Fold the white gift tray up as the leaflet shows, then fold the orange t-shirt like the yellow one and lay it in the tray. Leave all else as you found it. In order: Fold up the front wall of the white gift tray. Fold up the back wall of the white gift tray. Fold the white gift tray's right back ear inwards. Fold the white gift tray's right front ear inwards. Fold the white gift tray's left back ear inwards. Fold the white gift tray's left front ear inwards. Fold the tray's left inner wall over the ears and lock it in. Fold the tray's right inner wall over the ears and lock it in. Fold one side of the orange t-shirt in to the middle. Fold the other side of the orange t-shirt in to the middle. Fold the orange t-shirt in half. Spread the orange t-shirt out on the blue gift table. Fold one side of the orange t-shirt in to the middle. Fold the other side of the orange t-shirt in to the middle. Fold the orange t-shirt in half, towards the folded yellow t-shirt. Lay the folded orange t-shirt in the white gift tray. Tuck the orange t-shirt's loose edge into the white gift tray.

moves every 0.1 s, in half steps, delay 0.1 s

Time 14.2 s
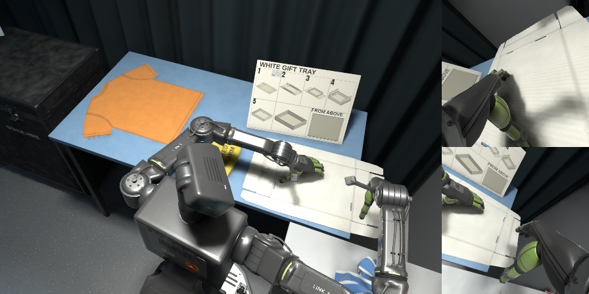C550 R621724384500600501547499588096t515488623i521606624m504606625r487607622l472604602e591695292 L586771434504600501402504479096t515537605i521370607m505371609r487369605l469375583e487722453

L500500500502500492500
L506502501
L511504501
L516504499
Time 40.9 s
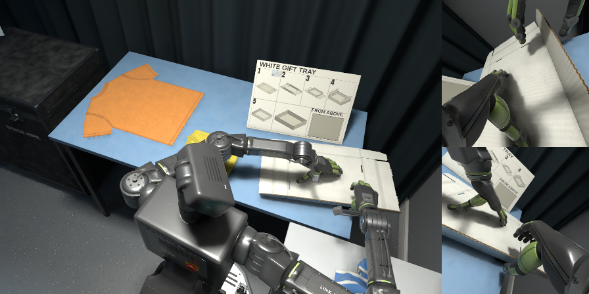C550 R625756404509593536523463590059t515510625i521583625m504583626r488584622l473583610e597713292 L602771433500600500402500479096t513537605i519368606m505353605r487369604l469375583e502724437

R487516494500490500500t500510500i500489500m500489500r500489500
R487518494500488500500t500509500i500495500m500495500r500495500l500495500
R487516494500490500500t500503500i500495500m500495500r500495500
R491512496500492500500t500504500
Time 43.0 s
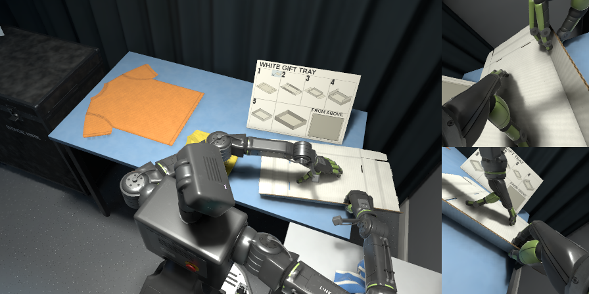C550 R622761402505593537513463592000t515537625i521553626m504552627r487552622l472555609e596713291 L602771433500600500402500479096t513537605i519368606m505353605r487369604l469375583e502724437

Rt502522490i499492495m500495496r501497498
Rt502521491r501496498
Ri500491496m501494497l501498499
Rm501494498r500497499
Ri499492497
hold
L496500498
L496494498
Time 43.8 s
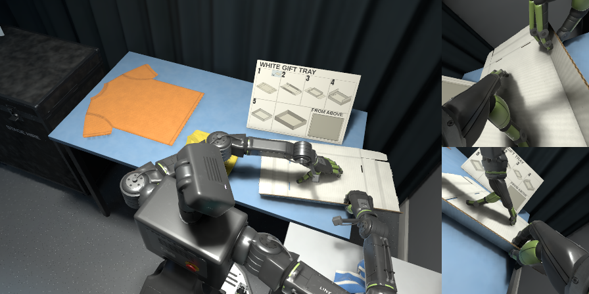C550 R622761402505593537513463592000t515539624i520552625m504552626r487552622l472551609e596713291 L602771433500600500402500479096t513537605i519368606m505353605r487369604l469375583e502724437

L498486499
L498480499m499500500
R496498498500502500500 L496484498m499500501
R494498495500504500500 L495492497500502500500m499501503
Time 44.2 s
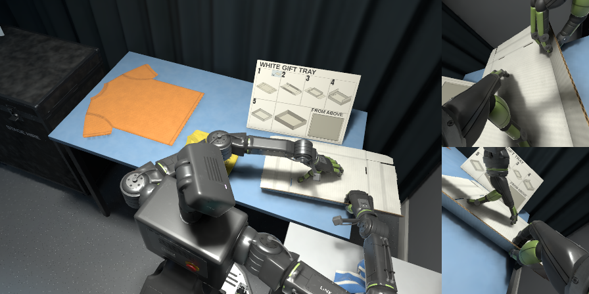C550 R622761402505593537513463592000t515540624i520553625m504552626r487551622l473550609e596713291 L602769433500600500402500479096t515536606i520369607m504353605r487369604l469375583e502723437

R494498495 L495498497m500502504
Lm500501503
Lm500499501
hold
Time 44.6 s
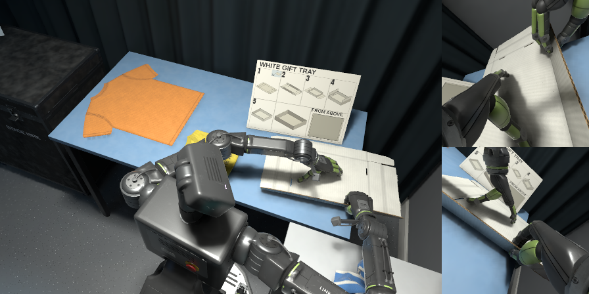C550 R622761401506593537514463592000t515540624i520553625m504552625r487551622l473550609e596712290 L602769433500600500402500480096t515536606i520369607m504354609r487369604l469375583e502723438

R496498498 L496498498
R493498497500502500500 L495498497500502500500
R487496490500504500500 L493498497500506500500
R483496485500506500500 L490496493500508500500
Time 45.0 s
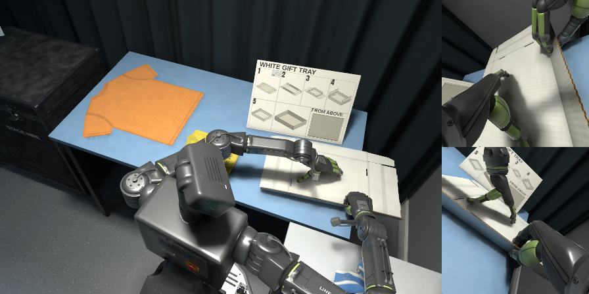C550 R621761400506593537515463592000t515540624i520553625m504552625r487551622l473550609e595712290 L602769432499600500402500481096t515536606i520369607m504353609r487369604l469375583e502723438

R480498482500506500500 L487496490500508500500
R480498482500506500500 L487498490500510500500
R480498482500508500500 L489498490498510499500
R478498481500508500500 L489498490498508499500
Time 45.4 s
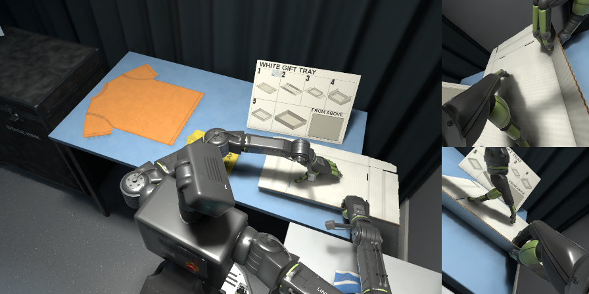C550 R618761396508593537519463591000t515540624i520553625m504552625r487551621l473550609e591708287 L599769430499600500401500488096t515536606i520369607m504353609r487369604l469375583e500723440

R478498481500506500500 L489498490500510500500
R480498482500506500500 L488498492500510500500
R484498488 L490498493500506500500
R487498494499502502500 L493498497500504500500
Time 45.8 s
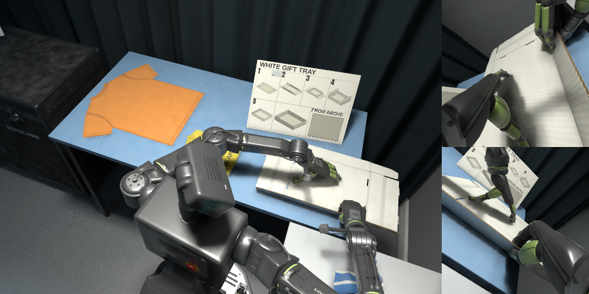C550 R614761392510593536524462590000t515540624i520553625m504552625r487551621l473550609e587702284 L597769429500600500400500495096t515536606i520369607m504353609r487369604l469375583e498724442

R490498498499502502500
hold
R497498501
hold
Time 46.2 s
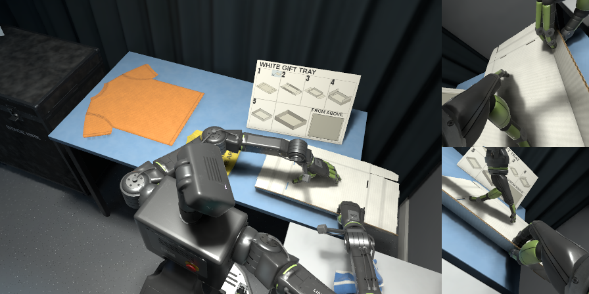C550 R613761391510593536525463589000t515540624i520553625m504552625r487551621l473550609e585702283 L597769428500600500400500496096t515536606i520369607m504353609r487369604l469375583e498724443

hold
L498502499
L498506499
L498510499
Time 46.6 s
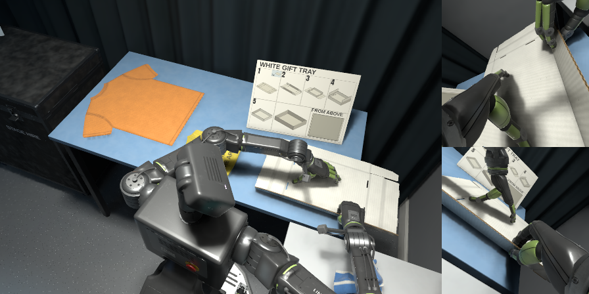C550 R613761391510593536525463589000t515540624i520553625m504552625r487551621l473550609e585702283 L597769428500600500400500496096t515536606i520369607m504353609r487369604l469375583e498724443

L497510501
L497506501
Lm500501500
Lm501501500
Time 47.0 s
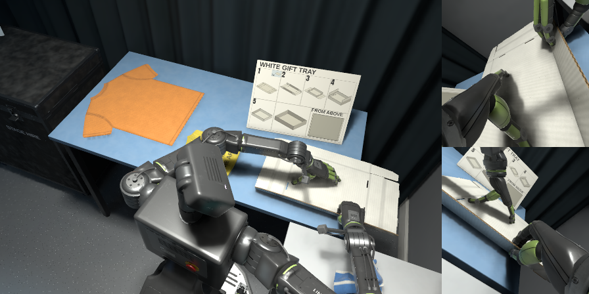C550 R613761391510593536525463589000t515540624i520553625m504552625r487551621l473550609e585702283 L597771428500600500400500496096t515536606i520369607m504352607r487369604l469375583e498725443

hold
Lm501502501
L498504499m500503503
L498510499m500504504
L497516501m500505505
L496518500m500505506
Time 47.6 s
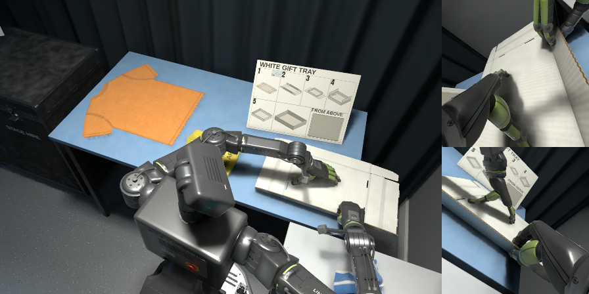C550 R613761391510593536525463589000t515540624i520553625m504552625r487551621l473550609e586702283 L597771428501600500400501496096t515537605i520369606m504352607r487369604l469375583e498725443

L496520500m500501501
L497522501m500502502
L497524501m500503502
Rt500520492r501498499 Lm500505504
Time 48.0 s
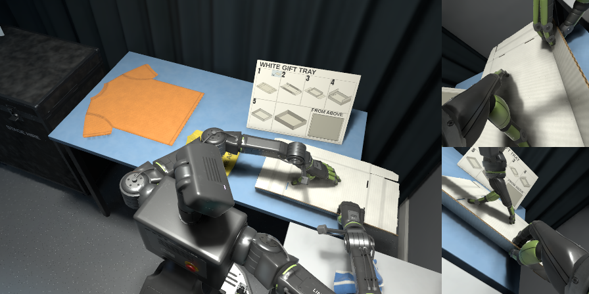C550 R613761391510593536525463589000t515540624i520553625m504552626r487551621l473550609e586702283 L597772428501600500400501496096t514537605i520369606m504352607r487369604l469375583e498725443

L497526501m501507506
Lm501508507
Lm501509508
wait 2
R498496504t500513495i500494498m500496498r500499499
R497494505500502500500t500503499i500499499m500499499r500499500
R497490507t500499500i500502500m500502500r500502500l500502500
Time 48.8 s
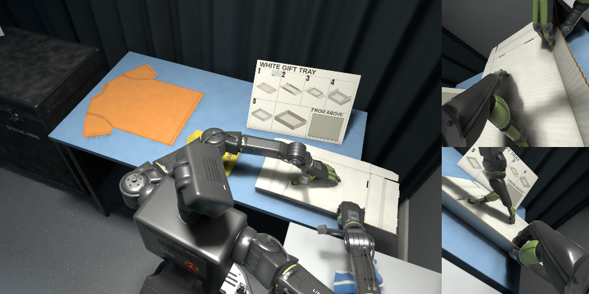C550 R613761391510593536525463589000t515539624i521553625m504552626r488551621l473550609e586702283 L597772428501600500400501496096t514537605i520369606m504352607r487369604l469375583e498725442

R498486510498504499500t500497500i500504500m500504500r500504500l500504500
R499488511t500495499i500507500m500509500r500510500l500507500
R501490512497504501500t500482499i500517500m500517500r500521501l499521501
R499490511497504501500t501479498i500517500r500518500l499520501
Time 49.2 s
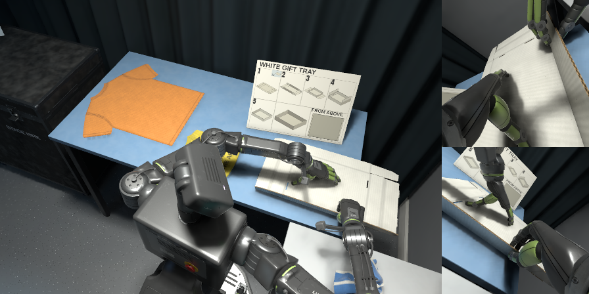C550 R612759392511593535527463589012t515532625i520559625m504559625r488558621l473556609e586704283 L597772428501600500400501496096t514537605i520369606m504352607r487369604l469375583e498725442

R499492511498504499500t501485499m500513500r500512500l500513500
R501494507t500497500r500505500l501508499
R500496504t500503501
R500498504m500501500r500501500l500503500
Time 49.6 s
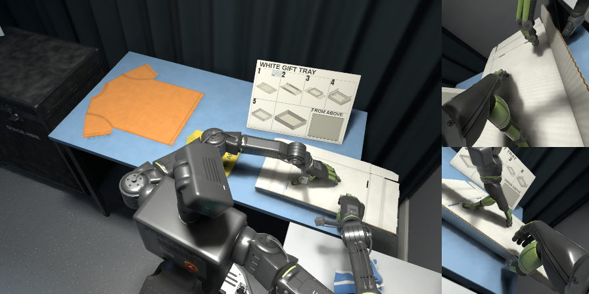C550 R612757393512593534529464588043t515516624i521574625m504574625r488574622l473575609e587705283 L597772428501600500400501496096t514537605i520369606m504352607r487369604l469375583e498725442

hold
hold
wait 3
R502504505
hold
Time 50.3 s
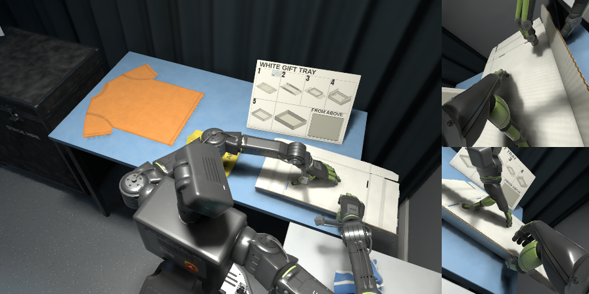C550 R612757393512593534529464589040t515519624i521574625m504575625r488575622l473577609e587705283 L597772428501600500400501496096t514537605i520369606m504352607r487369604l469375583e498725442

hold
hold
R502496505
R504494511
R505492518
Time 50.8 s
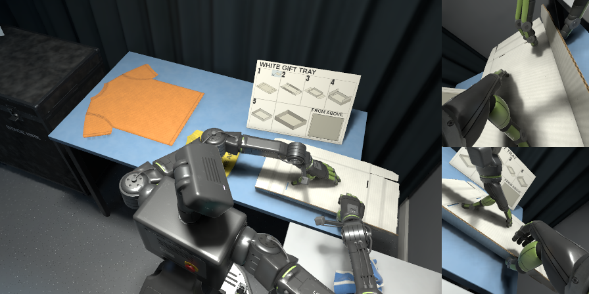C550 R612757394512593534529464588040t515519624i521574625m504575625r488575622l473577609e588705284 L597772428501600500400501496096t514537605i520369606m504352607r487369604l469375583e498725442

R505490522
R508490526t500502500
R508494530t500504500
R508500530
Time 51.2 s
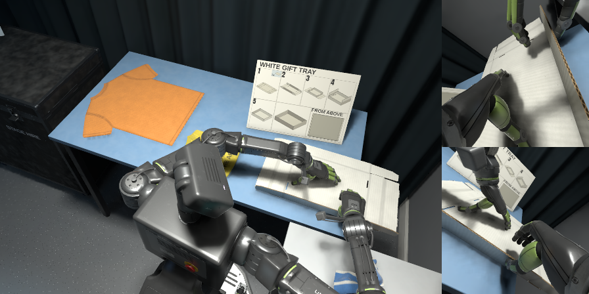C550 R614755398512593534529464589044t515515625i521574625m504575625r488575622l473577609e591707286 L597772428501600500400501496096t514537605i520369606m504352607r487369604l469375583e498725442

R506504529t501507499
R506508529
R506514529t502508499
R507518528t503509499
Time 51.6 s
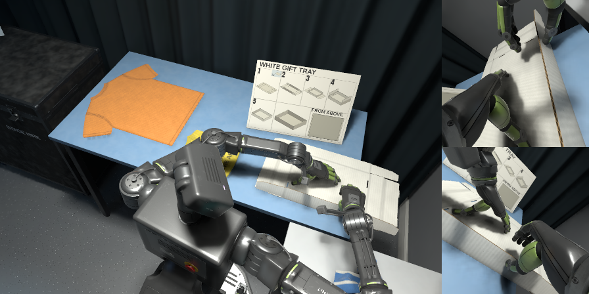C550 R615756403512593534529464589044t513515624i521574625m504575625r488575622l473577609e596711291 L597772428501600500400501496096t514537605i519369606m504352607r487369604l469375583e498725442

R506522525t504510499
R503524521
R505528518t505511499
R506532516t506513500 Lm501501501
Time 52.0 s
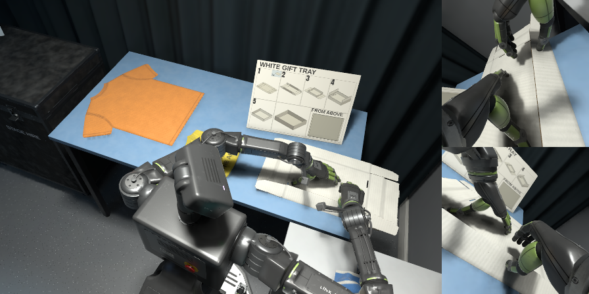C550 R616758406512593534529464589045t512514624i521574625m504575625r488575622l473577609e599714294 L597772428501600501400501496096t514537605i519369606m504352607r487369604l469375583e498726442

R507534514t507514500 L497528501m502502502
R507534514t508515500 Lm503503504
Rt508516499 L499530502m504506506
Rt509517499 Lm505508508
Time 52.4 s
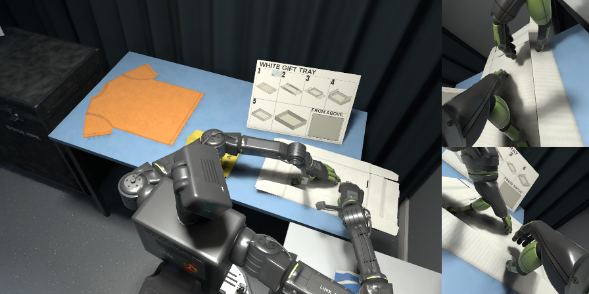C550 R616758407512594532529465589045t511514624i521574625m504575625r488575622l473577609e600715295 L597772428500600501400500496096t513537605i519368605m503351606r487369604l469375583e499726442

Rt510518499 Lm506511510
Rt510518499 L499530502499502502500m506513510
Rt511519499
Rt511519498
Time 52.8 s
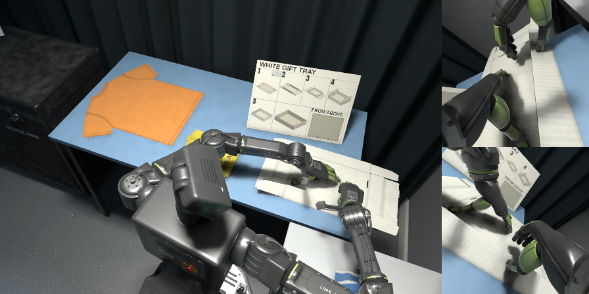C550 R616759407512594532529466590044t512516624i521574625m504575625r488575622l473577609e600715296 L597772428501600501400501496096t513537605i519368606m504352607r487369604l469375583e498726442

Rt512520498
Rt512520497
Rt513521497
hold
Rt513522497
Rt514522496
hold
Rt514523496
R504524515t514523496
R503516512t514523496
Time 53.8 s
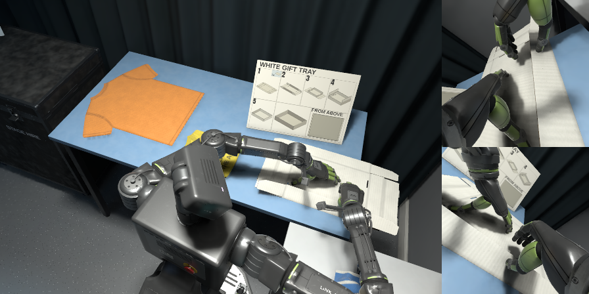C550 R616759406512594531529467590042t513517624i521574625m504575625r488575622l473577609e600715296 L597772428501600501400501496096t513537604i519369606m505352607r487369604l469375583e498726442

R499502506t515523495
R493488497t514523495
R491482482506502501500 L495528502
R488484470t504509498
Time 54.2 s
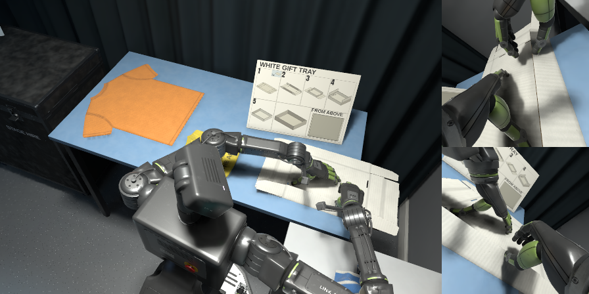C550 R615757405511594533529466589026t526534622i521574625m504575625r488575622l473577609e599714294 L597772428501600500400501496096t515538604i521369606m506352607r487369604l469375583e498726442

R487490463t501501500 L496526500
R487498463t496495502
R491504472t494491503
R496506485t492488503
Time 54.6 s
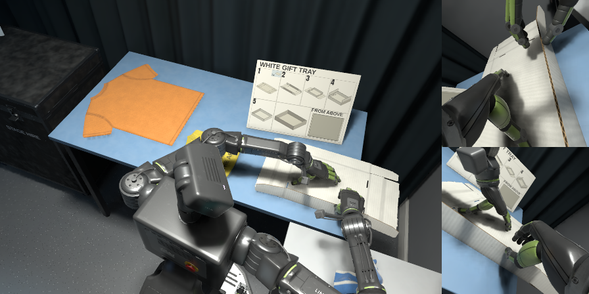C550 R612755397512593534530464588024t525535622i521574625m504575625r488575622l473577609e591707287 L597772428501600501400501496096t515537605i521369606m506353608r487369604l469375583e498725442

Rt493489502
R500502500t494490501
Rt496493500
hold
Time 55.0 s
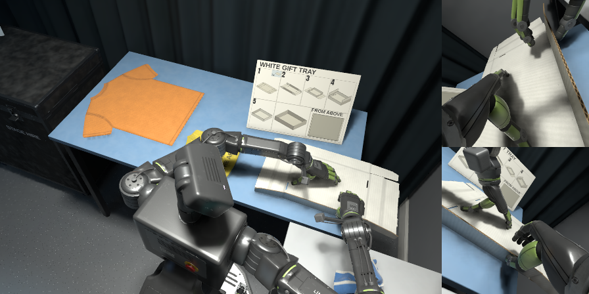C550 R612756395512593534530464588037t517522624i521574625m504575625r488575622l473577609e589705285 L597772428501600501400501496096t515537604i520369606m506353608r487369604l469375583e498725442

hold
hold
R501494503t499500500
R500484500
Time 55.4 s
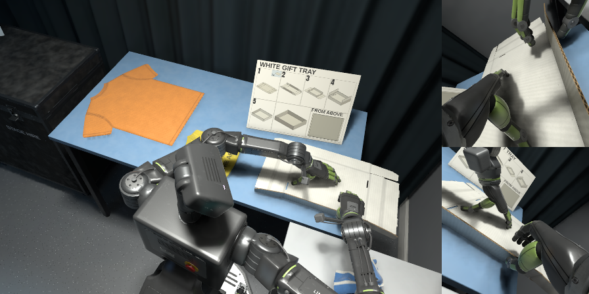C550 R612755395512593534530464588040t516519624i521574625m504575625r488575622l473577609e589705284 L597772428501600501400501496096t515537604i520369606m506353608r487369604l469375583e498725442

R500474500
R505466503e495498496
R525464512496500500500
R545468526492502503500
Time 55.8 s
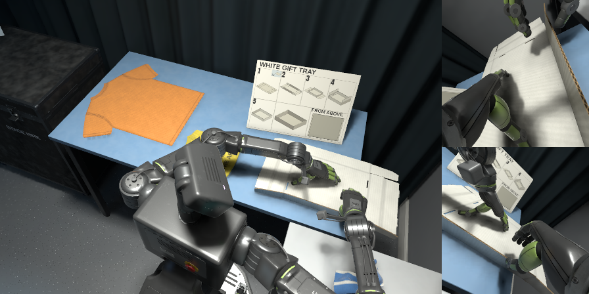C550 R613749395512593534530464589040t515519624i521574625m504575625r488575622l473577609e587704284 L597772428501600501400501496096t515537605i520369606m506353608r487369604l469375583e498725442

R563478545487502505500
R576482560484502506500
R572492569484504506500
R565500577485504504500
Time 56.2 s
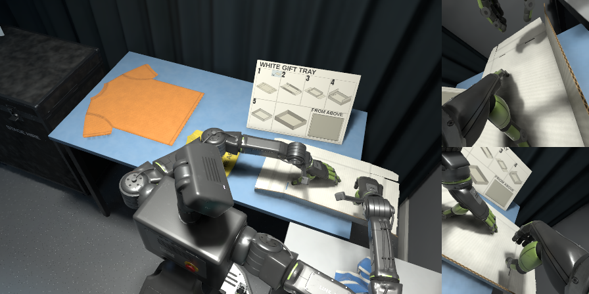C550 R627744404508597524532475591040t515519624i521574625m504575625r488575622l473577609e599712295 L597772428501600501400501496096t515537604i520369606m506353608r487369604l469375583e498725442

R560506588488504503500
R559508596488504503500
R556510597488504501500
R553512593488504501500e510520630
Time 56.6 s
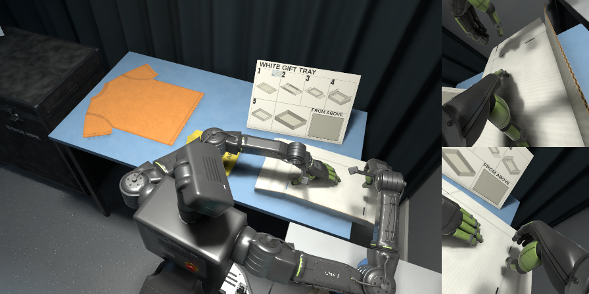C550 R640746423504599514535485592040t515519624i521574625m504575625r488575622l473577609e611733324 L597772428501600501400501496096t515537604i520369606m506353608r487369604l469375583e498725443

R549514585489502499500e501500615
R543518578489502499500
R539526567491502500500
R539534563492502498500
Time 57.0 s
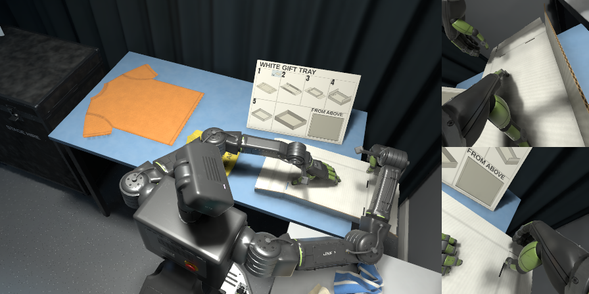C550 R649750440501600506536494593040t515519624i521574625m504575625r488575622l473577609e612735351 L597772428501600500400501496096t515538604i520369606m506353608r487369604l469375583e498725443

R535542556494502499500
R530542549494500499500
R521534534
R515520520
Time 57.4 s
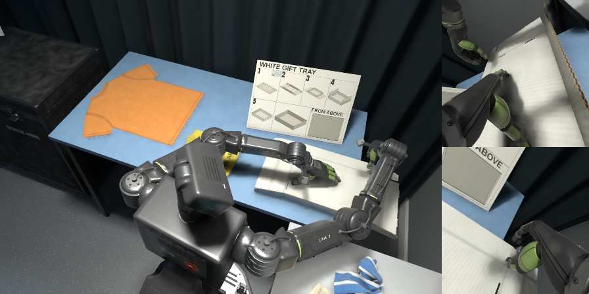C550 R655759451499600500536500593040t515519624i521574625m504575625r488575622l473577609e607732369 L597772428501600500400501496096t515538604i520369606m506353608r487369604l469375583e498725442

R509508509
R505502503499502497500
R502500501
hold
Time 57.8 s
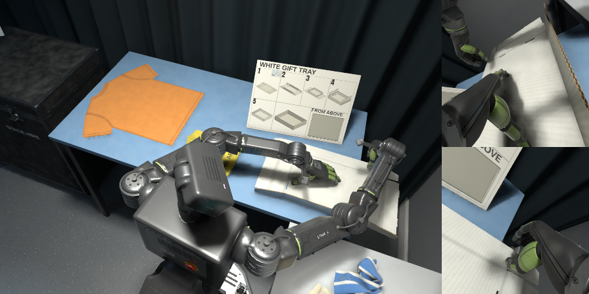C550 R657761453500600500537500593040t515519624i521574625m504575625r488575622l473577609e606732373 L597772428501600500400501496096t515538604i520369606m506353608r487369604l469375583e498725442

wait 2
R501498498
R499498497
R499498497
hold
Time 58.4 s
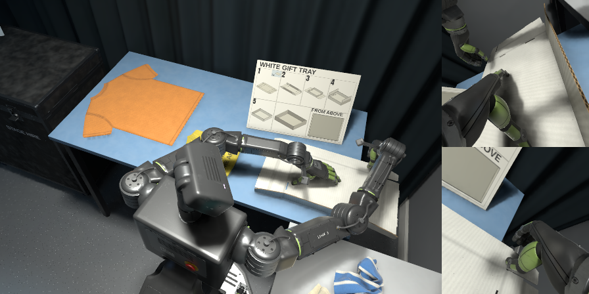C550 R657761453500600500537500593040t515519624i521574625m504575625r488575622l473577609e606732372 L597772428501600500400501496096t515538604i520369606m506353608r487369604l469375583e498725442

hold
Ri501501500
Rt515505501i501512501m500505501r500501500
Rt541527493i502532497m500521503r499512501l499504500
Rt551548477i504553483m500554494r498529500l496513498
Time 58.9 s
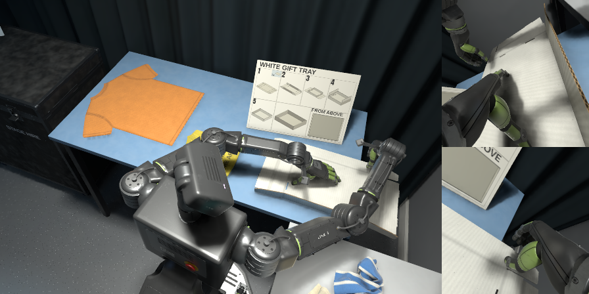C550 R657761452500600500537500593043t524522625i521582626m504578626r488576622l473577609e606732372 L597772428501600500400501496096t515538604i520369606m506353608r487369604l469375583e498725442

Rt535562461i504550477m500567479r496557485l491532489
Rt500562455i503532479m501551476r496551480l490535482
Ri502515487r498530483l492529480
Rt489516489i501504496m500504496r499513488l497511491
